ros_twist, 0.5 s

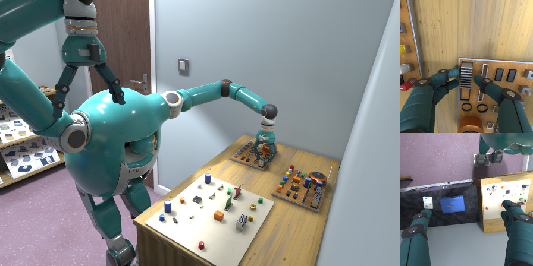R 330 -290 448, 0 0 -100, 0 100 0, 126, tips 0 -75 146, 12 74 147, -12 74 147. L 487 455 56, 4 0 -100, -100 -7 -4, 26, tips 0 22 145, 12 -21 146, -12 -21 146. Base. Camera 850 -575 624, -54 74 -40, 79 61 5

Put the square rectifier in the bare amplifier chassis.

right_twist: {linear: {x: 0.000, y: 0.000, z: 0.000}, angular: {x: 0.00, y: 0.00, z: 0.00}}
right_gripper: {position: 0.126}
right_thumb: {thumb_x: 0.000, thumb_y: 0.000, thumb_z: 0.000}
right_index: {index_x: 0.000, index_y: 0.000, index_z: 0.000}
right_middle: {middle_x: 0.000, middle_y: 0.000, middle_z: 0.000}
left_twist: {linear: {x: -0.033, y: -0.171, z: 0.063}, angular: {x: -0.03, y: 0.02, z: 0.68}}
left_gripper: {position: 0.034}
left_thumb: {thumb_x: 0.000, thumb_y: 0.008, thumb_z: 0.000}
left_index: {index_x: 0.000, index_y: -0.009, index_z: 0.000}
left_middle: {middle_x: 0.000, middle_y: -0.009, middle_z: 0.000}
cmd_vel: {linear: {x: 0.000, y: 0.000}, angular: {z: 0.000}}
